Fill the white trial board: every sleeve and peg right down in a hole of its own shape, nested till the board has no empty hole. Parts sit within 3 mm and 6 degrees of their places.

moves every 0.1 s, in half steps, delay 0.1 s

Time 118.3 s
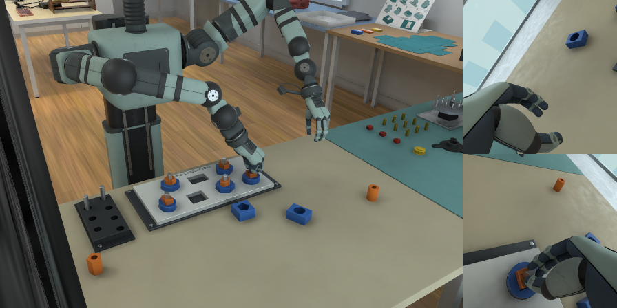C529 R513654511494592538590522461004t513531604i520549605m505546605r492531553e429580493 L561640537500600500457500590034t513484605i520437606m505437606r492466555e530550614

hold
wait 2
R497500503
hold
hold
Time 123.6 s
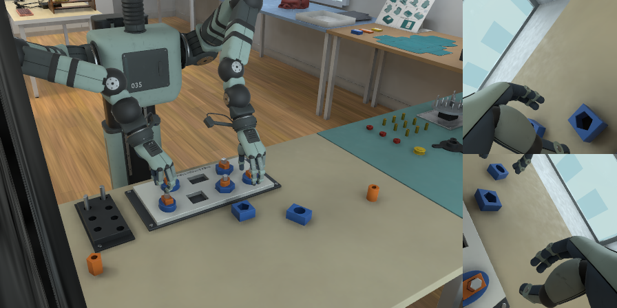C529 R453640463500600500576499435026t512520605i520559606m505559605r491533555e371564477 L507643479499600500453500588064t513499605i520422606m505423606r492466555e505546552

R406498451499510502500 L492550494498498499500e498540471
R405498453499510502500 L499526502
R402498456500512500500
R399498457500512500500
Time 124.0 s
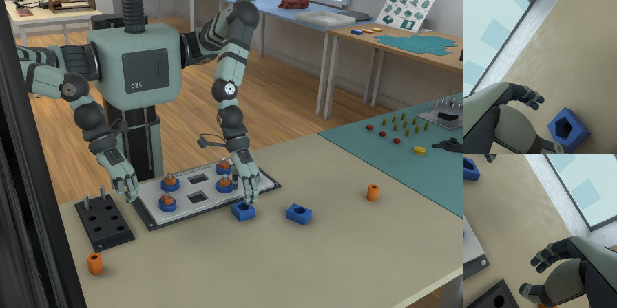C529 R432640452500600500571500430026t512520605i520559606m505559605r491533555e351568480 L504654476499600500452500588064t513499605i520422606m505423606r492466555e504554545

R398498459499512502500
R400498459499512502500
R403496463500512500500
R405498468500510500500
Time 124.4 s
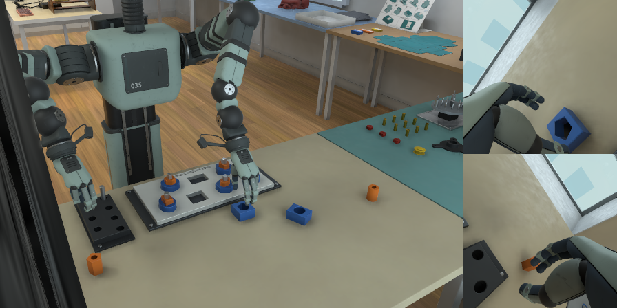C529 R411640443500600500564500423026t512520605i520559606m505559605r491533555e334575488 L504654475499600500452500588064t513499605i520422606m505423606r492466555e504554545

R414498472500508500500
R432498480499508502500
R451498487499506502500
R474498495
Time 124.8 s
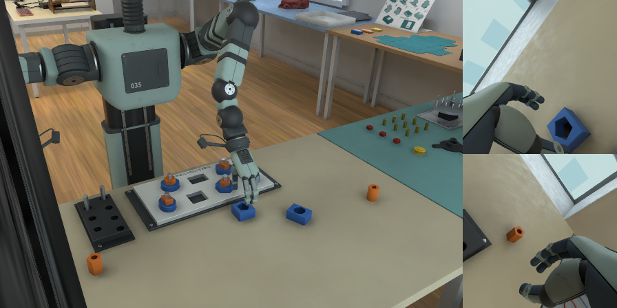C529 R393640437500600500559500419026t512520605i520559606m505559605r491533555e324582496 L504654475500600500452500588064t513499605i520422606m505423606r492466555e504554545

hold
R501496503
hold
hold
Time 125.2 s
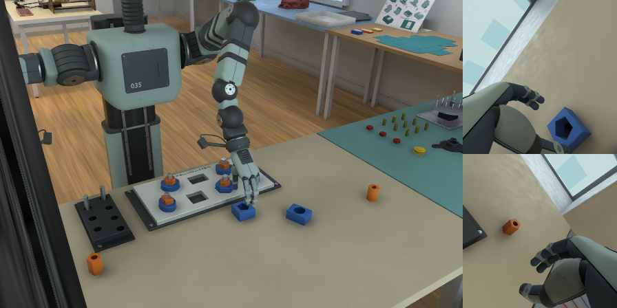C529 R389640436500600500558500419026t512520605i520559606m505559605r491533555e322584497 L504654475499600500452500588064t513499605i520422606m505423606r492466555e504554545

hold
R503498503 L503498503
R505496504
hold
L503500503
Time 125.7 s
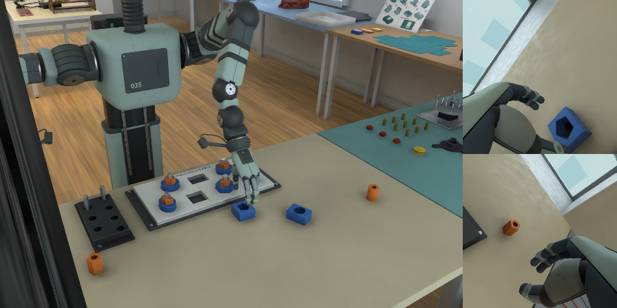C529 R390640436500600500558500419026t512520605i520559606m505559605r491533555e322583497 L504654476499600500452500588064t513499605i520422606m505423606r492466555e504554545

hold
hold
R523490493500490500500t500497500i500503500m500503500 L501516503
R548484482500478500500t500493500i500507500m500507500 L503534503
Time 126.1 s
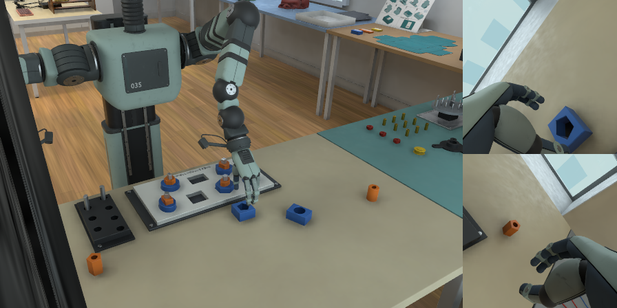C529 R390640436500600500559500419026t512520605i520559606m505559605r491533555e323583497 L505655476500600500452500588064t513499605i520422606m505423606r492466555e504554545

R573486469500466500500t500490500i500509500m500509500 L505546502500502500500
R590494461498460499500e576464444 L504544502
R599502459498456499500 L501534503
R596516462498456499500 L498522504
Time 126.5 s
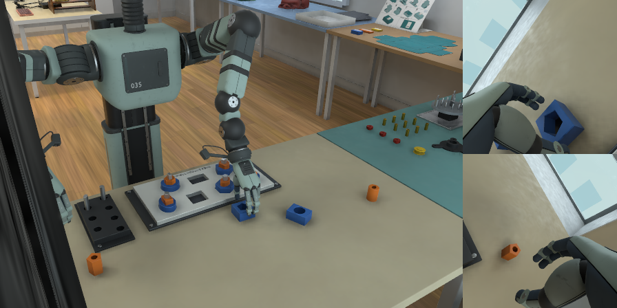C529 R406637428500600500577500436044t512511605i520568606m505568605r491533555e333575488 L505664476499600500452500588064t513499605i520422606m505423606r492466555e505560542

R579534470499458497500 L500510504
R558550478499462497500
R532552488498470499500
R514544498498480499500
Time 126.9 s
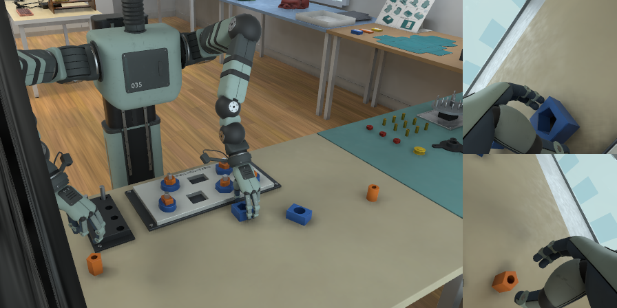C529 R421646421500600499592499462046t512510605i520568606m505568605r491533555e351574478 L505666476500600500452500588064t513499605i520422606m505423606r492466555e505562541

R504524502498490499500
hold
hold
hold
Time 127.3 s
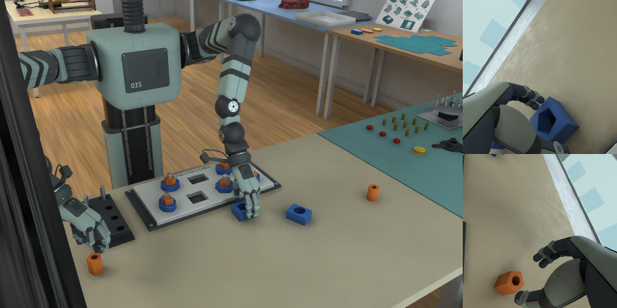C529 R422650421501600499595499468046t512510605i520568606m505568605r491533555e355577477 L505666476500600500452500588064t513499605i520422606m505423606r492466555e505562541

R501514503 Lt500499500m500502500
R501532503503500499500 Lt500495500i500503500m500505500
R498542504 Lt500492500i500507500m500508500
R498538504 Lt500490500i500510500m500510500
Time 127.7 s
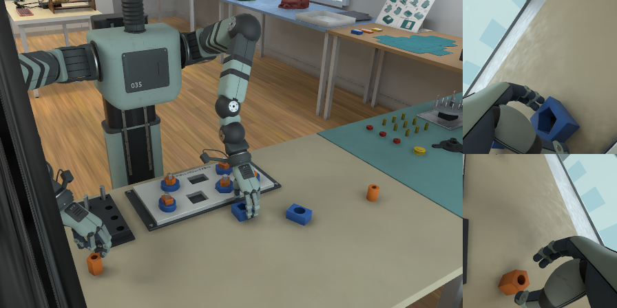C529 R422655421501600500595499468046t512510605i520568606m505568605r491533555e355578476 L505666476500600500452500588058t513496605i520424606m505426606r492466555e505562541

R500528504 L499498502t500489500i500510500m500511500
R500520504 Lt500490500i500510500m500506500
R501508503 Lt500496500i500502500m500503499
L501496503t501481497i499507499m499510497r500500498
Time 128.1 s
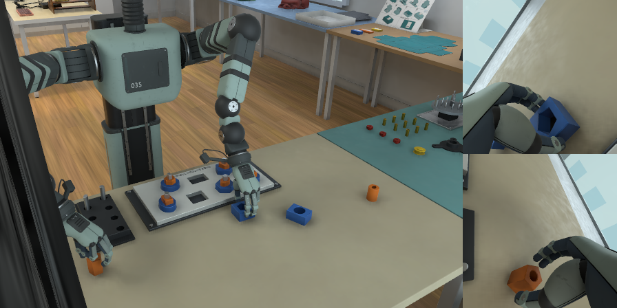C529 R422661421501600500595499468046t512510605i520568606m505568605r491533555e356581475 L505666476500600500452500588044t512490605i520433606m506433606r492466555e505562541

R501498503 L501482503t503467491i498514497m499516494
L501466503500504500500t503463488i498517496m499518494r500500498
L497460503501520498500t503462487i499520495m500520493r500500498
L494462504501542498500m500521493r500500498
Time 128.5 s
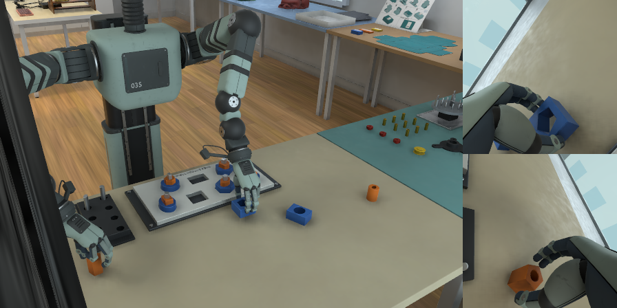C529 R422661421501600500595499468046t512510605i520568606m505568605r491533555e357582475 L505661476500600500455500589042t513488605i519433605m505434605r492466553e505560542

L490470508501556498500r500500498
L487476509499562497500r500500498
L480480511499564497500
L476482513499566497500i498519496r500500498
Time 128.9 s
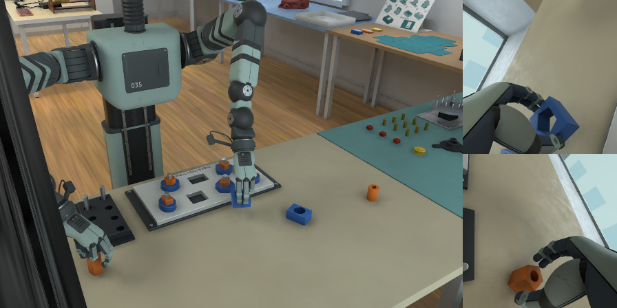C529 R422661421501600500595499468046t512510605i520568606m505568605r491533555e357582475 L503656477502600500493500600042t513488605i521434605m506434605r492466550e509554548

L474486515499566497500
L474490515499566497500r500499498
L472492514499566497500
L474494515499564497500
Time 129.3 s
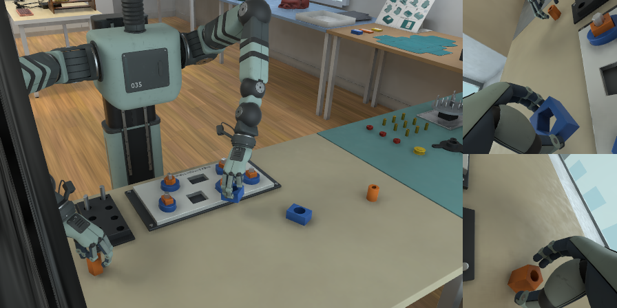C529 R422661421501600500595499468046t512510605i520568606m505568605r491533555e357582475 L497653479504600498540500592042t513488605i521434605m506434605r492465548e512553551

L474494515499566497500m499520494r499499499
L474496515499566497500e501520487
L471498516496564498500
L471498516496564498500
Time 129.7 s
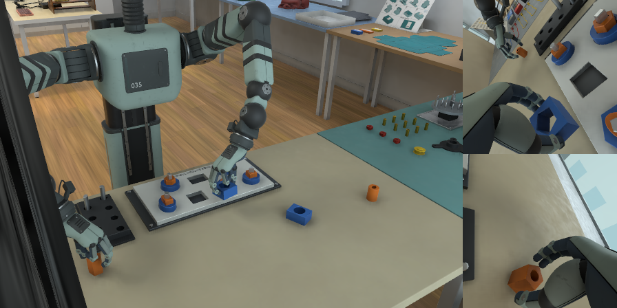C529 R422661421501600500595499468046t512510605i520568606m505568605r491533555e357582475 L491652482504600495578500563042t513488605i521434605m506434605r491464547e513555550

L474498515498564499500
L474498514498566499500t504464488
L472500514498564499500
L472502514496564498500
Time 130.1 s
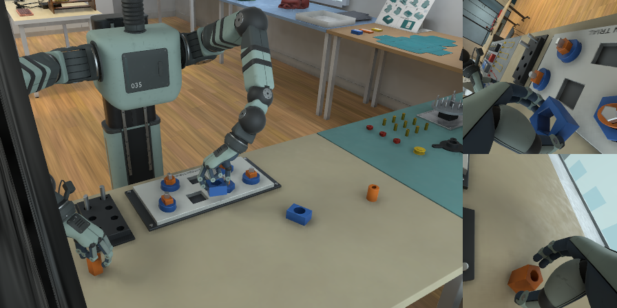C529 R422661421501600500595499468046t512510605i520568606m505568605r491533555e357582475 L485652484502600492598500521042t513488605i521434605m506434605r491464547e510559546

L474502514496564500500
L474502515497566501500
L474502515497564501500
L474506515497564501500
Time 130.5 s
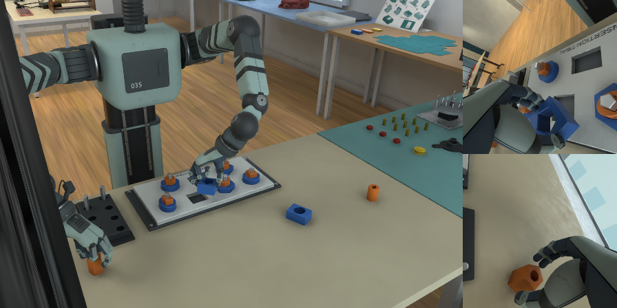C529 R422661421501600500595499468046t512510605i520568606m505568605r491533555e357582475 L480653486497599490596500474042t513488605i521434605m506434605r491464547e505563540

L474508515497564501500
L476510513497564501500
L482512511499560502500
L485516509499554502500
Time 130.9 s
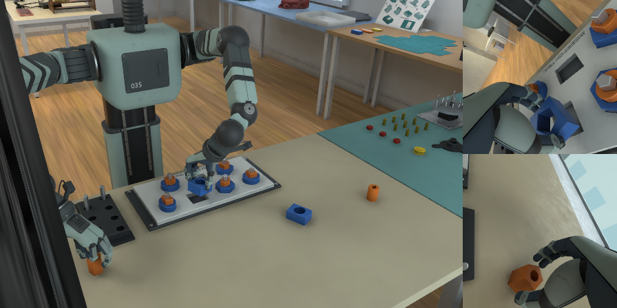C529 R422661421501600500595499468046t512510605i520568606m505568605r491533555e357582475 L474655489491599490574500433042t513488605i521434605m506434605r491464547e497569535

L490514507499542502500
L495512506499530502500
L500506504500516500500
hold
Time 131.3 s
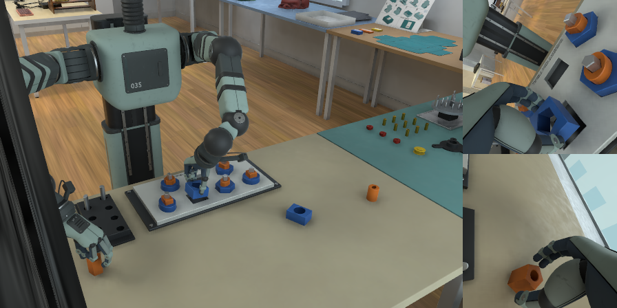C529 R422661421501600500595499468046t512510605i520568606m505568605r491533555e357582475 L472658490487599493553501415042t513488605i521434605m506434605r491464547e492575531

L501498503498500499500
L500498504
hold
hold
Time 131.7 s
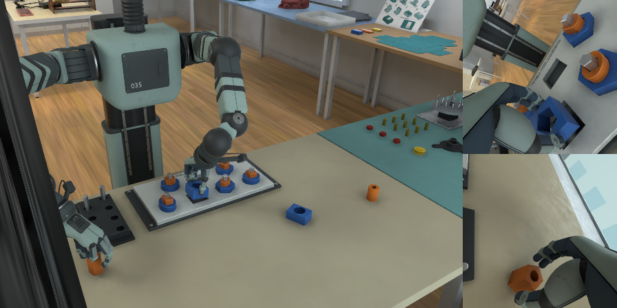C529 R422661421501600500595499468046t512510605i520568606m505568605r491533555e357582475 L472658490487599493552500414042t513488605i521434605m506434605r491464547e492575531

L498502504
L498508504501502498500
L500510504
L502508505
L504506506501500498500
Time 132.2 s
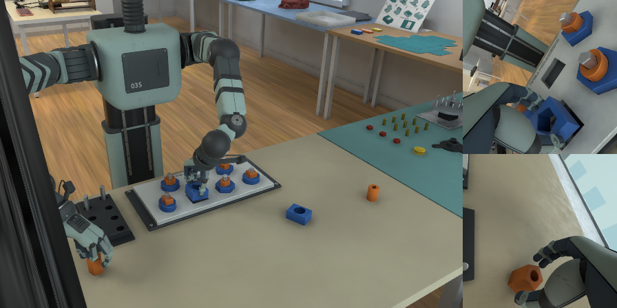C529 R422661421501600500595499468046t512510605i520568606m505568605r491533555e357582475 L472660490488599493551500414042t513488605i521434605m506434605r491464547e491576530

L506504507502500496500
L504504506504500491500
L498504504506500487500
L496506500509500484500
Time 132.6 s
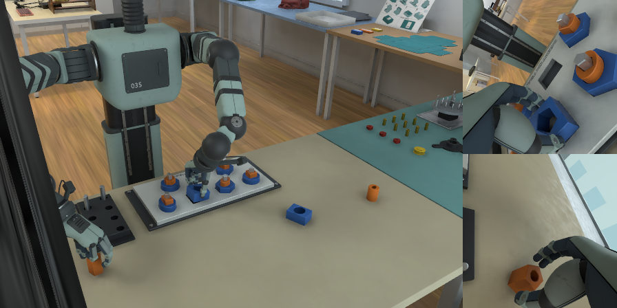C529 R422661421501600500595499468046t512510605i520568606m505568605r491533555e357582475 L473661490491599495551500414042t513488605i521434605m505434605r491464547e490577530

L496508500508500486500
L497510501506500492500
L499510502502500496500
hold
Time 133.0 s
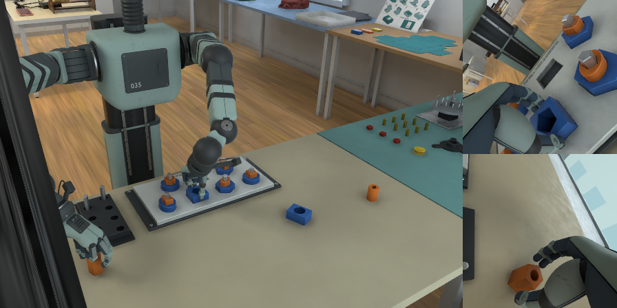C529 R422661421501600500595499468046t512510605i520568606m505568605r491533555e357582475 L472663490500600500551500414042t513488605i520434605m505434605r491464547e487580528

hold
hold
Rt500505500i500497500m500496500 Lt501480497i499509499m500510498
Rt500508500i500493500m500493500 L500496504t499500500i500501500m500501500
Rt500511500i500490500m500490500 Lt500501500i500499500m500499500
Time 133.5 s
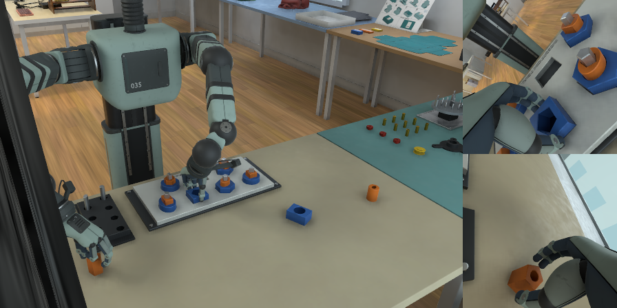C529 R422661421501600500595499468042t512512605i520567606m505566605r491533555e357582475 L472664490501600500551500414043t513489605i520434606m506434606r491464547e486581528

Rt500505500i500495500m500495500
Rt500504500i500495500m500495500 Lt500499500i500499500m500499500
Rt500502499m500498499 Lt500500499i500499500
Rt501513497i500492498m500493498r500501498 Lt500504500i500495500m500495500
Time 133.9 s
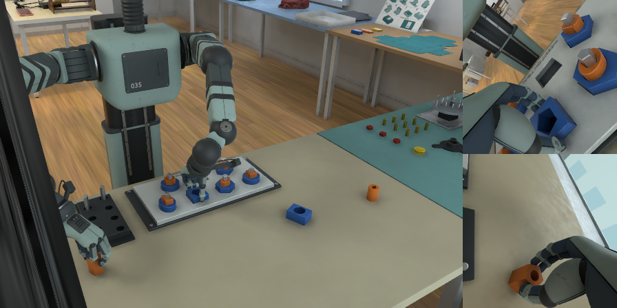C529 R422661421501600500595499468026t512520605i520558606m505558605r491533555e357582475 L472664490501600500551500414047t513491605i521432606m506432606r491464547e486581528

R501494503t500502500i500498500m500499500r500501500 Lt500508499i500492499m500492499r500501504
R501480503t501510498i499494499m500495499r500500499 L500494504t500506500i500493500r501502505
R502460505t502519494i499490497m500491497r500500498 L500488504t500502500i499497500m500497500r501502506
R509434515498498499500i499490497 L500470504500496500500i499501500m500501500r500501504
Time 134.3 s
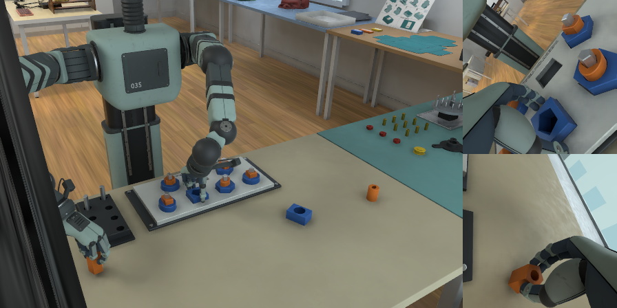C529 R422659421501600500595499468022t512522604i520556606m505557605r491534554e356581475 L472663490501600500551500414060t513497604i521424605m506424605r491466551e486580528

R520418529500494500500t502516495r500500498e494464508 L504454502500488500500r500500503
R538424552500492500500t501512497i499493498m500493498r500500498e497470507 L521444498500470500500t500499500i500501500
R554446575499492502500t501510498i499494499m500495499r500500498e499474506 L542446495499452502500r500500501
R564470588499492502500t501508499i499495499m500496499r500500498e508484501 L566458490499440502500
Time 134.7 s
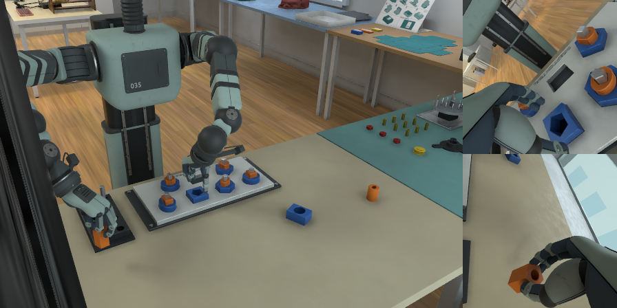C529 R428644428501600500596498472021t513522604i521556605m505556605r491534552e354574477 L475654489501600501563500423058t513497604i520425605m506426605r492466555e490574530

R570486593500492500500t501506499i499496499m500497499r500500498 L581474486499436502500
R568498592502492501500t501505499i499497499r500501498 L586488484500434500500
R568498592501492498500t500504499m500498499r500501499 L586496484500434500500
R566498591501492498500t500503499i499498499r500500501 L586498484500434500500
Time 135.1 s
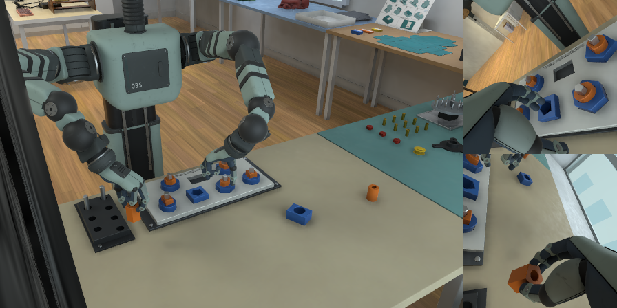C529 R442642447501600500597499477023t513521605i520556605m505556605r491535549e357571477 L491649485500600501591500459058t513496604i520425605m506426605r492466555e504572537

R567498594500492500500i499498500m500499500r500500502 L587498482498434499500
R569498595500492500500r500500502e561492490 L589498483498434499500
R569498595500492500500t501508498i500496499m500497499e563496491 L588498485500434500500
R568500592501492498500t501509499m500496499r500500499 L586500484500434500500
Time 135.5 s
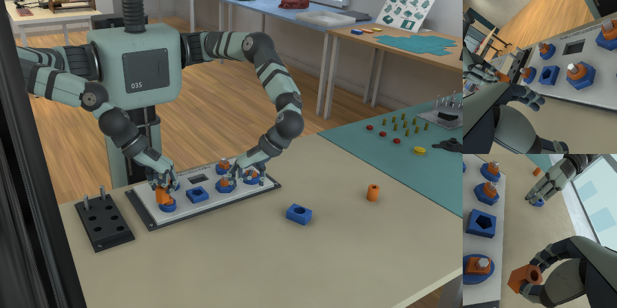C529 R457642466501600500598499483023t513520604i520556606m505557606r491535551e366568476 L510649480500600501600500507058t513496604i520425605m506426605r492466555e515575544

R566504591501492498500t501508499r500500498 L585500481498434499500
R560512586500492500500i499496499 L587500482498434499500
R552524574500494500500t500506499 L584502483498436499500
R536532551500494500500t500505499i499497500m500498499 L577508484498440499500
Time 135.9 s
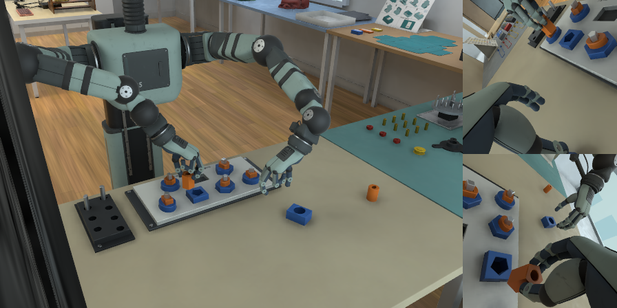C529 R471644484501600500599499488022t513521605i520556605m505556605r491535549e381567475 L528649476499600501585500552058t513496604i520425605m506426605r492466555e522578549

R519534526t500504499i499498500r500500501 L567514486498446499500
R504522511t500503499m500499499r500500502 L546520490500456500500
L525522494500470500500
Rt500502500m500499500r500499502 L507514499499484497500
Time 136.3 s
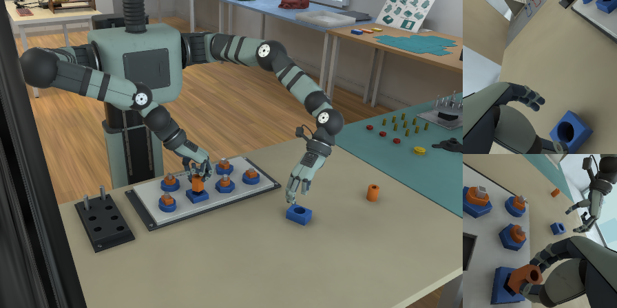C529 R475649489501600500600499490023t513520605i520556606m505557605r491535550e389570475 L541653472499600500561501579058t513496604i520425605m506426605r492466555e525582551

Rt500504499
Rt501506499i500497499m500497499 L497496503
Rr500500499 L497498503500500500500
Rt501505499m500498499
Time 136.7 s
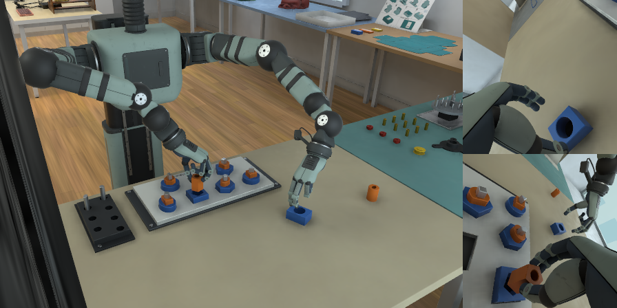C529 R475649489501600500600499490023t513521604i520556606m505557605r492534552e389570475 L542654472500600500557500582058t513496604i520425605m506426605r492466555e526583552

Rt500506499r500501499
R497500501i499497499m500497499 L495498502
R496500498t500507498i499496499r500501499
L495498502
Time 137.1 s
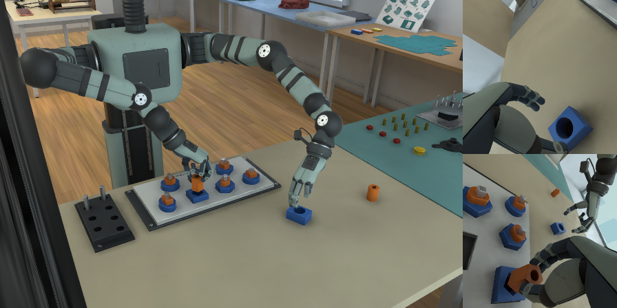C529 R475649489501600500600499490023t513521604i520556605m505557605r491535551e389570475 L542654472499600500557500582058t513496604i520425605m506426605r492466555e526583552

Rr500500499
Rt501509498i499495499m500496499r500500498
Rt501511498i499494499m500495499
R497502503t501512497m500494498r500501498 L497506503t500499500i500501500
R497506503499500497500 L498522504
